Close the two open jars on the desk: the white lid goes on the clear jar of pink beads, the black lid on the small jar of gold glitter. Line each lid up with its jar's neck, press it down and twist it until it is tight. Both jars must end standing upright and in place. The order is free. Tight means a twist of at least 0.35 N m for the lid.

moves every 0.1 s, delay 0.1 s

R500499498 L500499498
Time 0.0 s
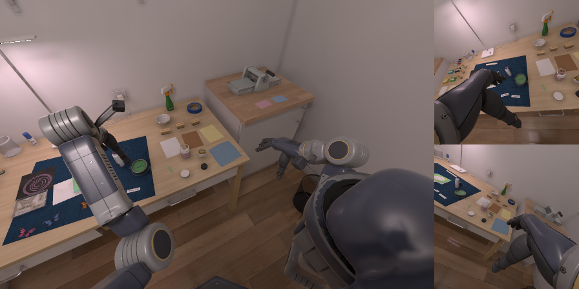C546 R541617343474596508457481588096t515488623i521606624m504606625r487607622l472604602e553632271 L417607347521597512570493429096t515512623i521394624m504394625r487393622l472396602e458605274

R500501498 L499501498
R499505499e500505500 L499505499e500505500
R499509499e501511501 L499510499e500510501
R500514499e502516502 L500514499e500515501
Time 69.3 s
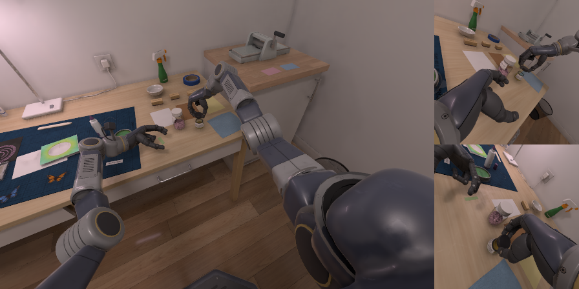C546 R477621416497600499408497540028t516523624i524566625m506566625r490542556l478542551e527579336 L442624378590542506507500400072t515497624i524410625m507410625r490460566l478461559e431599279

R500504497
R501507498
R501508498
R500508497
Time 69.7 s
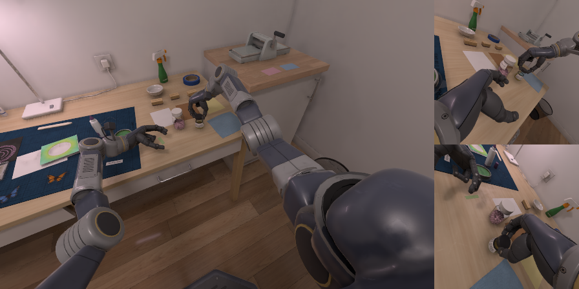C546 R477623416497600499408497540028t516523624i524566625m506566625r490542556l478542551e527580336 L442624378590542506507500400072t515497624i524410625m507410625r490460566l478461559e431599279

R500507497
R500505498
R500503498
R500503498
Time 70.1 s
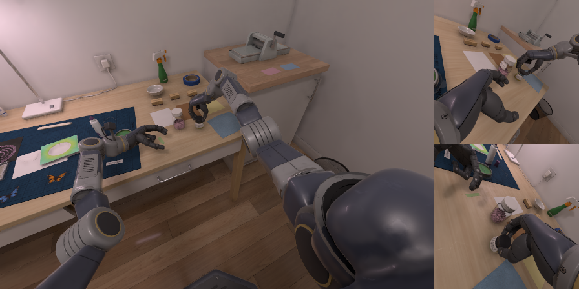C546 R477626416496600499408497540028t516523624i524566625m506566625r490542556l478542551e527581335 L442624378590542506507500400072t515497624i524410625m507410625r490460566l478461559e431599280

hold
hold
hold
R501503498
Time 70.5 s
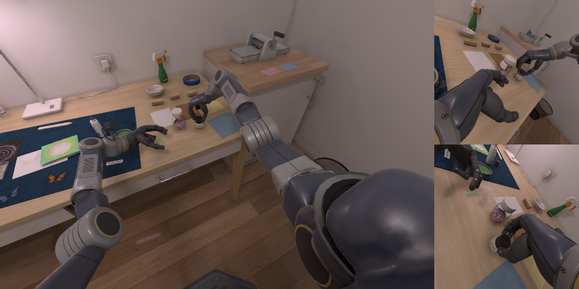C546 R477626416497600499408497540028t517523624i524566625m506566625r490542556l478542551e527581335 L442624378590542506507500400072t515497624i524410625m507410625r490460566l478461559e431599280

hold
R501505498
R501507498500503500500t501532489r500501499
R501507498500513499500
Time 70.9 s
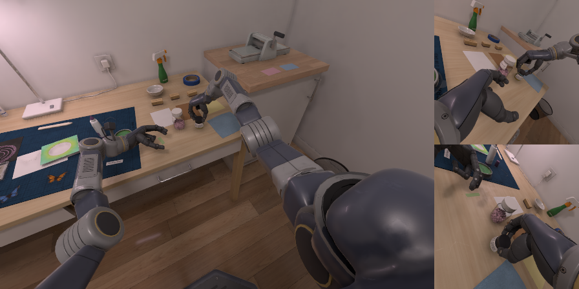C546 R476626416496600500408497540028t517523624i524566625m505565624r490542556l478542551e527581336 L442624379590542506507500400072t515497624i524410625m507410625r490460566l478461559e431599280

R501507498499523499500
R501507498499527500500
R502507498499532500500e497530484
R502507498499540500500e490528482
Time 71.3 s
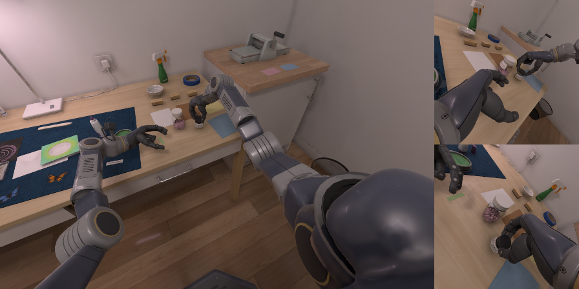C546 R476626416497600501427497568028t514523624i524566625m506566625r490543556l478542551e530592332 L442624379590542506507500400072t515497624i524410625m507410625r490460566l478461559e431599280

R502507498499546500500
R501507498500549499500
R501507498499550499500
R501507497499551500500
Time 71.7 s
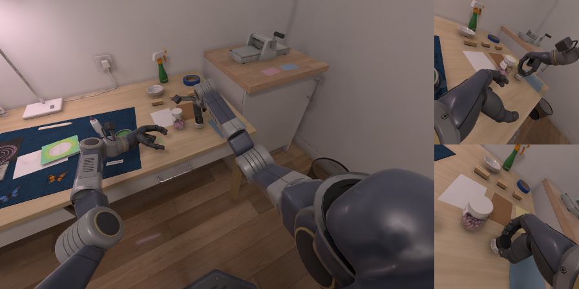C546 R477626416497600503487497599028t513523624i524565625m506566625r490543556l478542551e525600326 L442624379590542506507500400072t515497624i524410625m507410625r490460566l478461559e431599280

R501507497500547499500
R501506497500537499500t506532489
R500506497499530499500
R500506498499528500500
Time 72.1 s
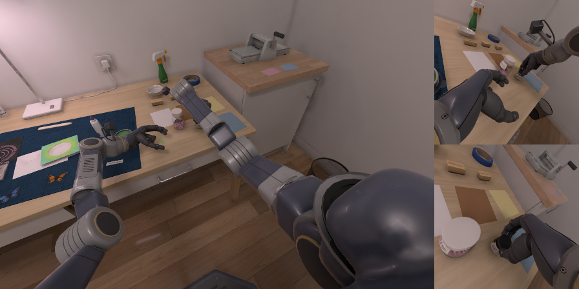C546 R477627416499600504548497588028t513523624i524565625m506566625r490543556l478542551e513592328 L442624379590542507507500400072t515497624i524410625m507410625r490460566l478461559e431599280

R500506497500519500500
R501506497500508499500
hold
hold
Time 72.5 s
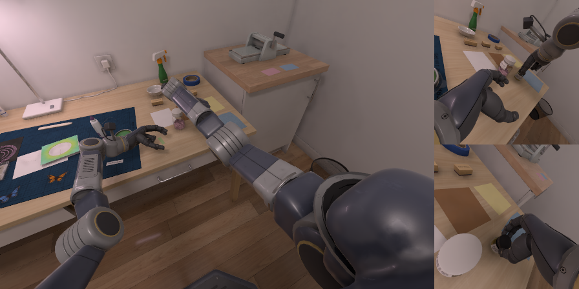C546 R477627416501600504566497575028t514523624i524565625m505566625r490543556l478542551e505581329 L442624379590542507507500400072t515497624i524410625m507410625r490460566l478461559e431599280

hold
R501504497t506529491i498485495m500485494
R501502497t503514497i499493498m500493498
Rt499500500i500501500m500501500
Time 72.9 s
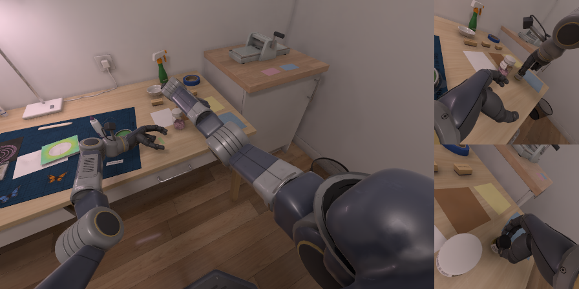C546 R477626416501600504566497575028t515523624i524566625m506566625r490543556l478542551e504580329 L442624379590542506507500400072t515497624i524410625m507410625r490460566l478461559e431599280

R501502498t499498500i500502500m500502500
Rt499498500i500503500m500503500
R501501497t500497500i500503500m500504500
Rt500496500i500506500m500506500r500499502l500499501
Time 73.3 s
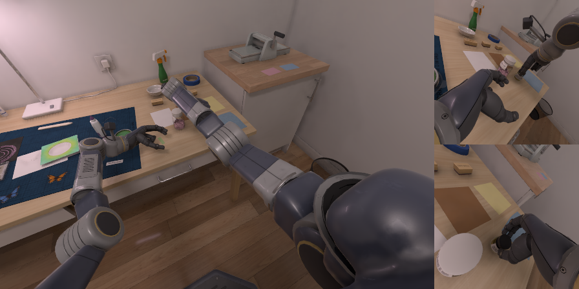C546 R477627416501600503566497575034t514520624i524569625m505569625r490543556l478542551e505580328 L442624378590542506507500400072t515497624i524410625m507410625r490460566l478461559e431599280

Rt500498500r500498506l501498505
Rt501500500r500499505l501497505
Rm501501500r500499503l501498505
Rt501501500i500501500r500500502l500500503
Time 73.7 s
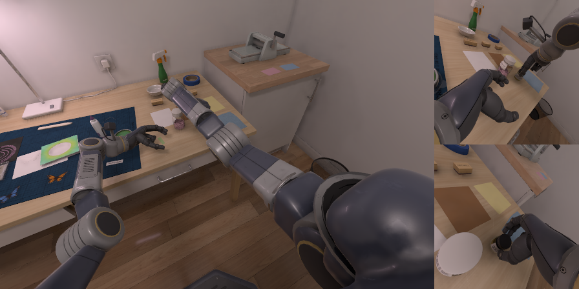C546 R477627415501600503566497575041t514518624i524574625m506574625r490541561l479539555e505581328 L442624378590542506507500400072t515497624i524410625m507410625r490460566l478461559e431599279

Rr500500502l500500503
Rr500500502
Rr500500502
R501499497r500500502l501500501
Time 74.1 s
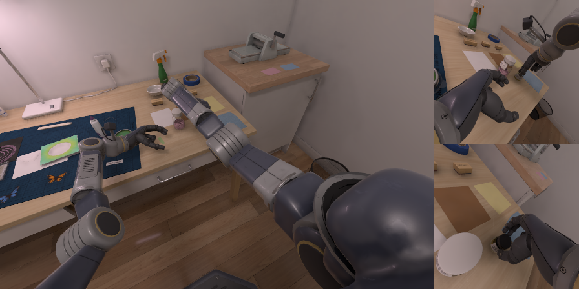C546 R477627415501600503566497575041t515518624i524575625m506575625r490541563l478539559e505581328 L442624378590542506507500400072t515497624i524410625m507410625r490460566l478461559e431599279

R502499497r500500502
hold
Rr500499501
hold
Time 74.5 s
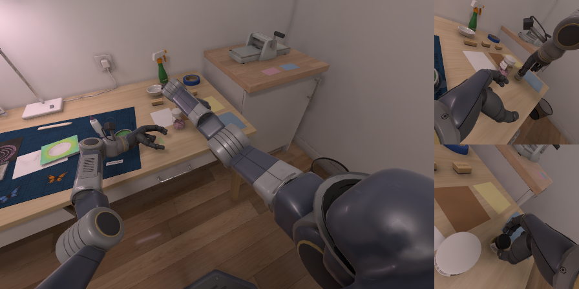C546 R478627415501600503566497575041t515518624i524575625m506575625r490541565l479539559e505582328 L442624378590542506507500400072t515497624i524410625m507410625r490460566l478461559e431599279

hold
hold
hold
hold
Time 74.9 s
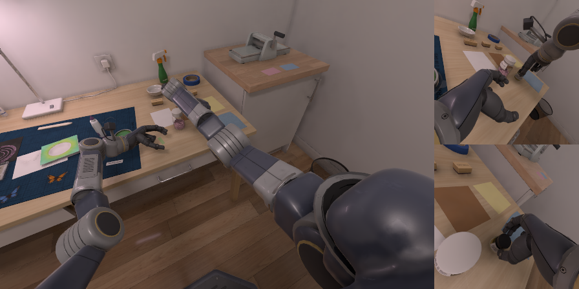C546 R477627415501600503566497575041t515518624i524575625m506575625r490540566l479539559e505582328 L442624378590542506507500400072t515497624i524410625m507410625r490460566l478461559e431599279

Rt500503500i500498500m500498500 Lt500497500i500504500m500503500
Rt500505500i500496500m500496500 Lt500494500i500506500m500505500
Rt500505500i500496500 Lm500505500
Rt500504500i500496500m500496500 Lt500493500i500504500
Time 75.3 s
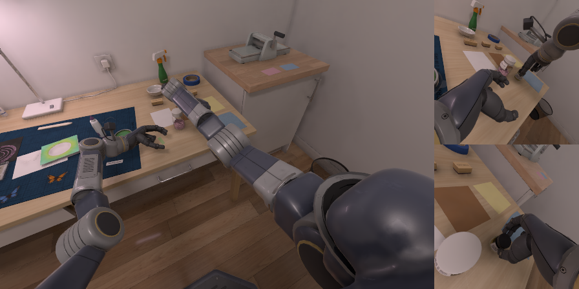C546 R477627415501600503566497575035t515521624i524572625m506572625r490540566l479539559e505582328 L442624378590542506507500400064t515493624i524414625m507413625r490460566l478461559e431599279

Rt500504500i500496500m500496500 Lt500498500i500501500
Rt500499500i500501500
Rt500504499i499499500m500499500
Rt501517496i499493498m500494498r500500498l500500498 Lt500501500
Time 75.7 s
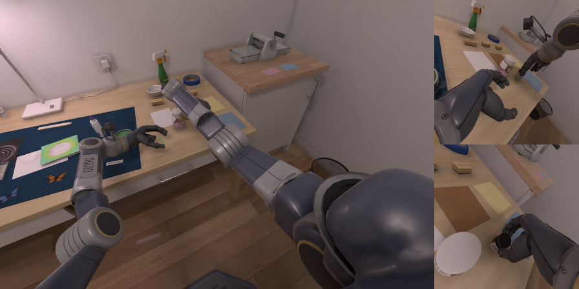C546 R477627415501600503566497575033t515522625i524571625m506569625r490540566l479539559e505582328 L442624378590542506507500400059t515490624i524416625m507415625r490460566l478461559e431599279

Rt502525493i498488497m499491496r500500497
Rm499490496r500500497l501500497
Ri498488497m500489496r500500497
Rr500500497l501501498
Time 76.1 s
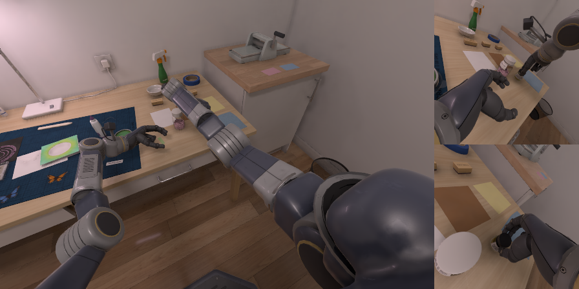C546 R477627415501600503566497575029t515525624i523570625m506569624r490540563l479539557e505582328 L442624378590542506507500400060t515491624i524416625m507415625r490460566l478461559e431599279

Rt502523493i499487497r500500497l500500498
Rt502524493r500500497l500500498
Rm499489496l500500498
Rt503525492r500501497l500501498
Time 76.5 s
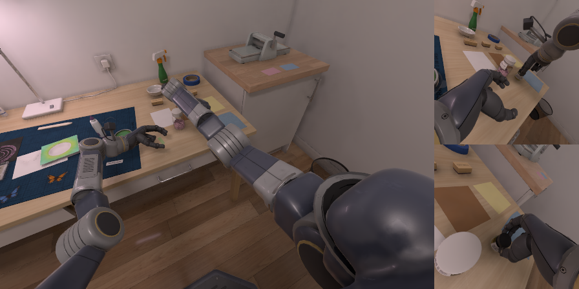C546 R477627415501600503566497575029t514525624i524569625m507569624r490540559l479539554e505582328 L442624378590542506507500400060t515491624i524416625m507415625r490460566l478461559e431599279

Rt503526492i498487497m499488496l500501498
R500493498
R500486498t504527491i498486496r500501499l500501499
R499485494500492501500m500487496l500501499
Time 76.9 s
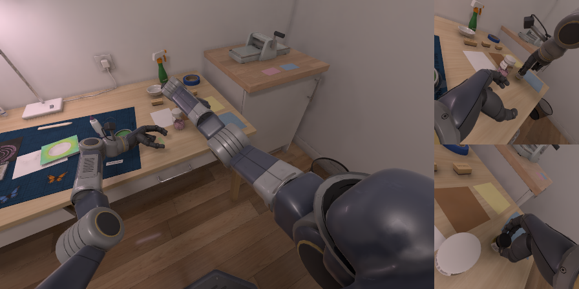C546 R477625415501600503566497575028t514525624i524570625m506568625r490541557l478541552e505582328 L442624378590542506507500400060t515491624i524416625m507415625r490460566l478461559e431599279

R498489489500482500500t504528490i498485496m500487495r500501499
R497492487500477500500t504530489i497484496m500486495r499502499
R494493485500470500500t503531488i497484495e524530494
R492495480500461500500t503530489e528531492
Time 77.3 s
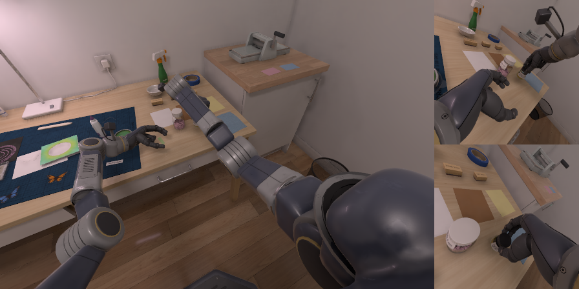C546 R475621411499600503543497590028t515526624i524570625m506568625r490542556l478542551e512592327 L442624378590542506507500400060t515491624i524416625m507415625r490460566l478461559e431599279

R491495477500456500500i498483495e527527491
R490494477500455500500
R490495478500455500500
R490495478500455501500
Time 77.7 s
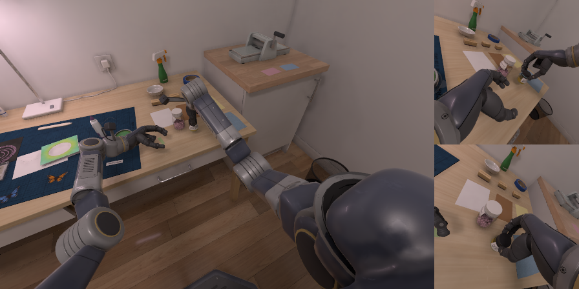C546 R471619402498600502478497598028t515526624i524570625m506568625r490543556l478542551e523604323 L442624378590542506507500400060t515491624i524416625m507415625r490460566l478461559e431599279

R490495478499455501500
R490494478499455500500
R490494479500455500500
R491494480500455501500
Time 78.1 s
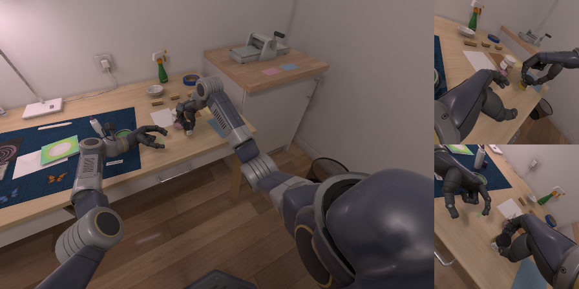C546 R467618392497600500421498561028t515526624i524570625m506568625r490543556l478542551e529605323 L442624378590542506507500400060t515491624i524416625m507415625r490460566l478461559e431599279

R492495482499455501500
R492495483499455500500
R492494483500455500500 L506499498
R492494483500455500500 L515498499
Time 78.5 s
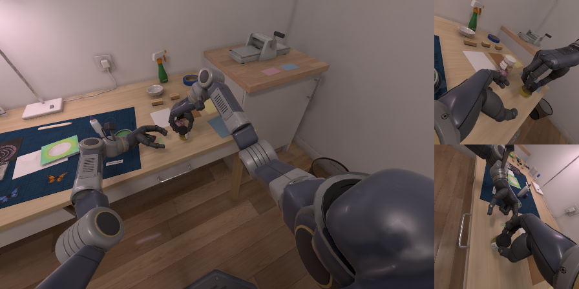C546 R463616385498600498400498497028t515526624i524570625m506568625r490543556l478542551e527597328 L442624378590542507507500400060t515491624i524416625m507415625r490460566l478461559e431599279

R493495485500461500500 L521498500
R495496488500470501500 L522498500
R498497492500482501500 L522499500
R500498496500493500500 L521499500
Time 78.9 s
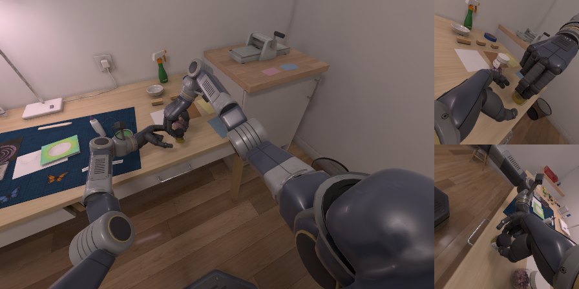C546 R460614379498600497415497447028t515526624i524570625m506568625r490543556l478542551e518581333 L451623379590542506507500400060t515491624i524416625m507415625r490460566l478461559e436602278

L518499500
L515499500
L509499499
hold
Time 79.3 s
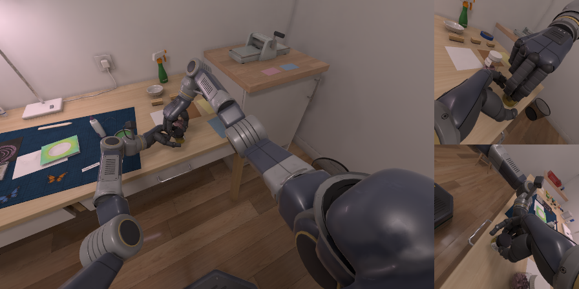C546 R460614379499600497417497445028t515526624i524570625m506568625r490543556l478542551e517579334 L459624379590542506507500400060t515491624i524416625m507415625r490460566l478461559e441604277

hold
hold
R500499498
hold
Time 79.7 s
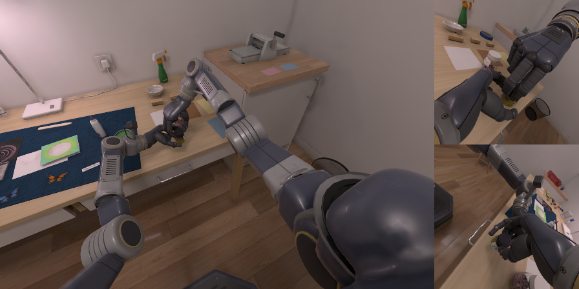C546 R460614379499600497417497445028t515526624i524570625m506568625r490543556l478542551e517579334 L459623379590542506507500400060t515491624i524416625m507415625r490460566l478461559e441604277

R499500499
hold
R500499498
hold
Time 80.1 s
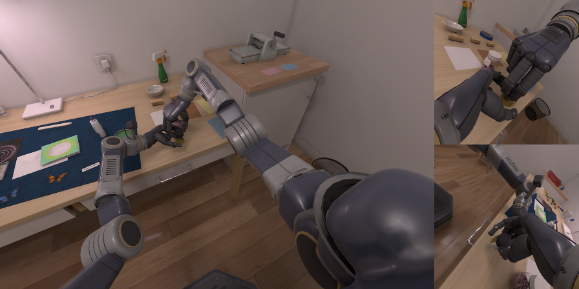C546 R460615379499600497417497445028t515526624i524570625m506568625r490543556l478542551e517578334 L459623379590542506507500400060t515491624i524416625m507415625r490460566l478461559e441604277

hold
hold
hold
hold
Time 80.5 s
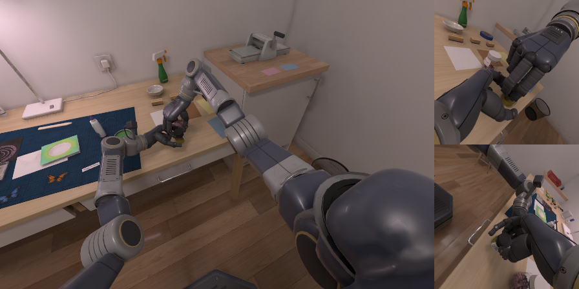C546 R460615379499600497417497445028t515526624i524570625m506568625r490543556l478542551e517579334 L459623379590542506507500400060t515491624i524416625m507415625r490460566l478461559e441604277

hold
hold
L499499497t500496500i500504500m500503500
L498499497t500495500i500506500m500505500
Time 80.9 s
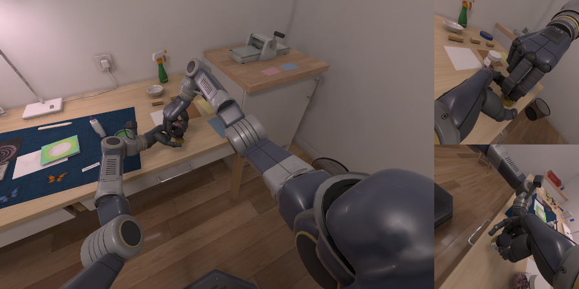C546 R460615379499600497417497445028t515526624i524570625m506568625r490543556l478542551e517579333 L459623379590542506507500400060t515491624i524416625m507415625r490460566l478461559e441604277

Lt500495500m500505500
L500499498t500496500i500505500m500505500
Lt500496500i500505500m500505500
Lt500496500m500505500
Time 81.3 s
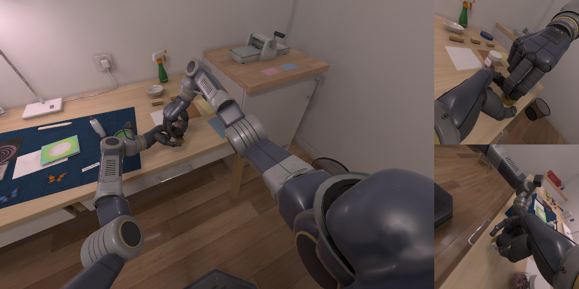C546 R460615379499600497417497445028t515526624i524570625m506568625r490543556l478542551e517579333 L458623379590542507507500400047t515485624i524423625m506421625r490460566l478461559e441604277

Lt500496500i500504500m500505500
Lt500496500i500504500m500505500
Lt500501500i500504500m500505500
R500499498500502500500 L500499499500498500500t500495500i500501500m500502500
